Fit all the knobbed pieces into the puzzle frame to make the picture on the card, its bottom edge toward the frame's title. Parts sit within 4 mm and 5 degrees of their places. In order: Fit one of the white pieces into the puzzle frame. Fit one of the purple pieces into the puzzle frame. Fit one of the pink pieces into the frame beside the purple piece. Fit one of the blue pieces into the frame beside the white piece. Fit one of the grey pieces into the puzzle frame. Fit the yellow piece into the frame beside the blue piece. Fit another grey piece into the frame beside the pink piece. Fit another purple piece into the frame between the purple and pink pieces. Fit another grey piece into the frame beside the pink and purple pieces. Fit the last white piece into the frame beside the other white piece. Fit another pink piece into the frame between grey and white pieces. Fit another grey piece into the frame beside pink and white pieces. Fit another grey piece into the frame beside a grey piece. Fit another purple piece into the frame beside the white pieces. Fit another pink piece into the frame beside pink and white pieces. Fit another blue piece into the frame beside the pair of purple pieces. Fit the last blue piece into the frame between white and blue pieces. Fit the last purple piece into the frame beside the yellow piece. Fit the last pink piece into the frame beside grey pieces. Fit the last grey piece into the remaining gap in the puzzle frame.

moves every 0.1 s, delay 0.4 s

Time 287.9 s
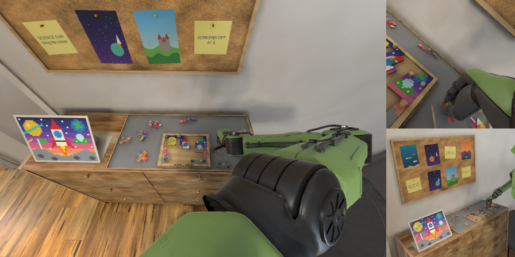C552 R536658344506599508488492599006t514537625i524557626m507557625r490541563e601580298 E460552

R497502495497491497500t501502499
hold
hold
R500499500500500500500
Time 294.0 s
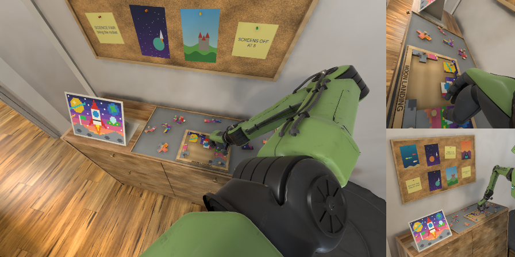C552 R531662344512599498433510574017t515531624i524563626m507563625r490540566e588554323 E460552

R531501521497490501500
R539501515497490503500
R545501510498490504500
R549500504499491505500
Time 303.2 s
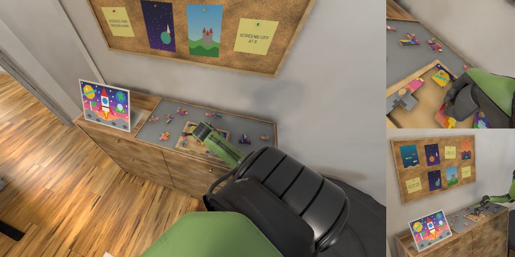C552 R510668361498600499514502599005t515537624i524556626m506557625r490541562e562627287 E460552

Rt500502500m500499500
Rt500501500i500499500
Rt500499500i500501500m500501500
Rt500498500i500502500m500503500
Rt500497500i500503500m500504500
Ri500503500
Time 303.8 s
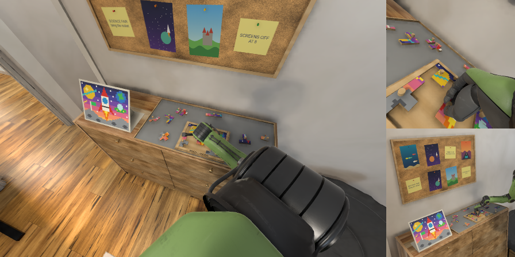C552 R510669362498600499514501599005t515536624i524556626m506556625r490541562e562627287 E460552

Rt500499500
Ri500502500
Ri500502500
hold
R499497500
R499486500501500499500
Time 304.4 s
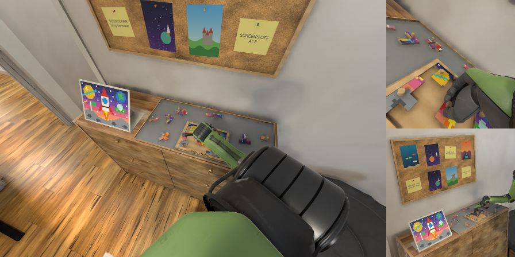C552 R510669362498600499514502599011t515533624i524559626m506560625r490541562e562627287 E460552

R497477501502499498500t500498500i500504500m500503500r500500501
R485483506501495499500t500497500i500503500r500499502
R472494512500491500500r500499503
R461500516500487500500
R455500518500485500500
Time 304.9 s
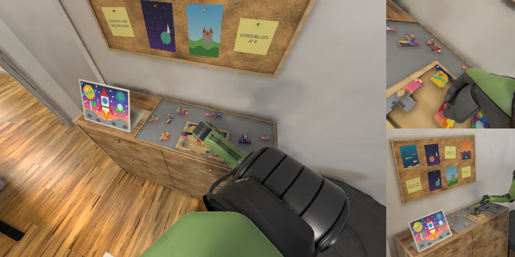C552 R510665362499600500514500599012t515533624i524561626m506560625r490541563e563626287 E460552

R453499517500485500500
R454499516500486500500
R461499513500488500500
R471499509501491500500
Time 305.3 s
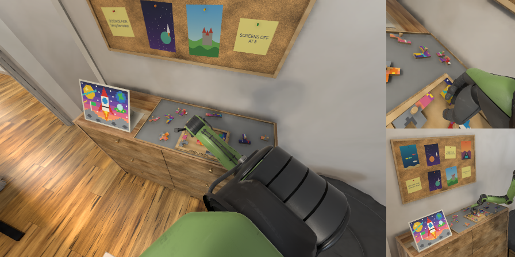C552 R497663367499600500499500600018t515530624i524563626m506563625r490540565e553629291 E460552

R484499504501495500500
hold
hold
R500500499500500500500
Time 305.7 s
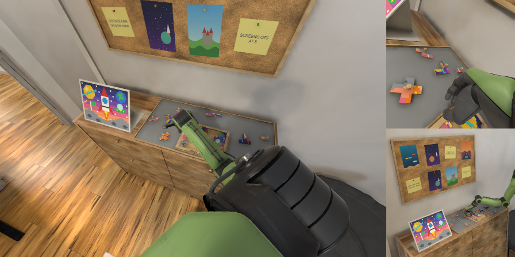C552 R480662373500600499480501598018t515530624i524563626m506563625r490540566e535630296 E460552

hold
B500500501
R500500500 B500500511
B500500528
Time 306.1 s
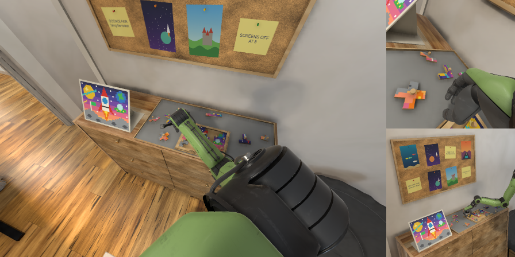C552 R477662374500600500477500597018t515530624i524563626m506563625r490540566e531630297 E460552

R499500500 B500500542
B500500544
R498500500 B500500534
B500500516
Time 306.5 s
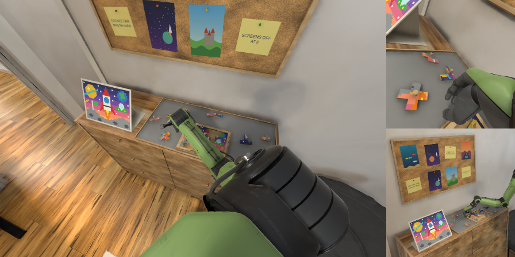C552 R477662374500600500477500597018t515530624i524563626m506563625r490540566e531630296 E460552

R502500500
hold
hold
hold
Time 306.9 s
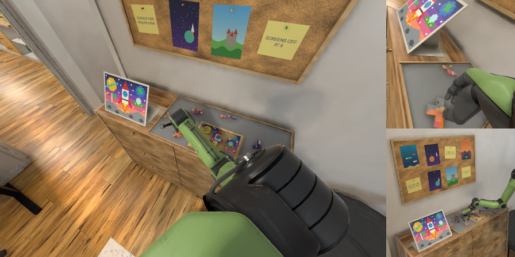C552 R477662374500600499477500597018t515530624i524563626m506563625r490540566e532630296 E460552

hold
R500507500
R501514499499501501500
R500515499
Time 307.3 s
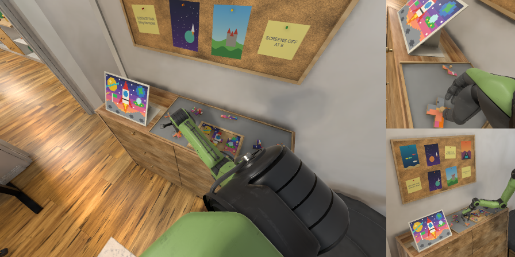C552 R477662374500600500477500597018t515530624i524563626m506563625r490540566e531630297 E460552

R499512500500500501500t500501500i500499500
R500510500t500504499i500498499m500499499r500500499
R500507500t500502500i500497500m501498500r500500501
R500504500t500503500i500498500r500500499
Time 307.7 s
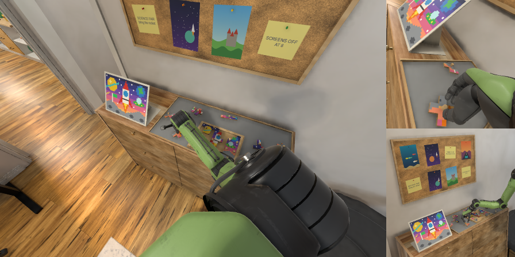C552 R477666374499600499477501597018t515530624i524563626m506563625r490540566e531630296 E460552

hold
Rt500500501m500499500r500500501
Rt500503500i500496500m500496500r500500501
Rt500505500i500495500m500495500
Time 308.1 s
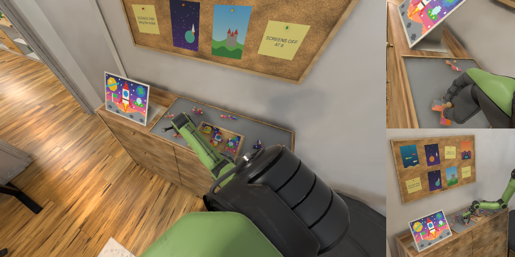C552 R477670374498600499477501597014t515533624i524561625m506562625r490540566e531630295 E460552

Rt500506500i500495500m500495500
Rt500503500i500494500
Ri500497499m500499499
R500501500t500505498i499499499m499498499r500500499
Rr500500498
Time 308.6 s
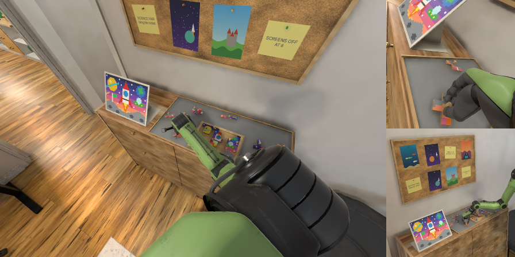C552 R477670374498600499477501597007t515536625i524558626m507558625r490540566e531630295 E460552

Rr500500497
Rt501504499m500497499
hold
hold
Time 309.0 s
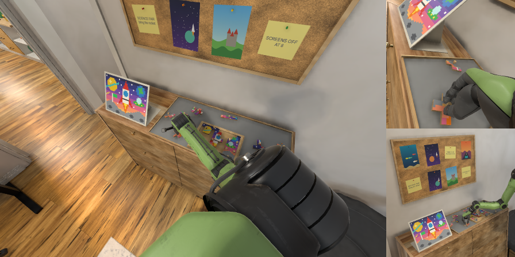C552 R477670374498600499477501597005t515537625i524555625m507557626r490540566e531630295 E460552

R500495500
R500488499
R500477500501500499500
R503472498502500499500
R517479491506498499500
